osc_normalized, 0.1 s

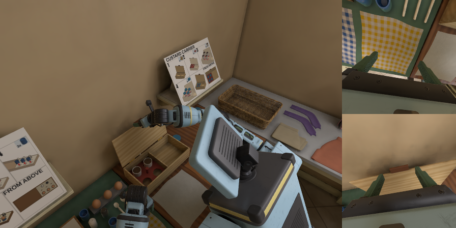R 744 15 317, 79 -1 -62, -1 -100 0, 84. L 402 342 149, 0 0 -100, 0 -100 0, 110. Base. Camera 15 581 1141, 51 -57 -65, -75 -67 0

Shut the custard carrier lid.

[0.013, -0.004, -0.005, 0.000, 0.000, 0.000, -0.53, 0.000, 0.000, 0.000, 0.000, 0.000, 0.000, -1.00, 0.000, 0.000, 0.000]
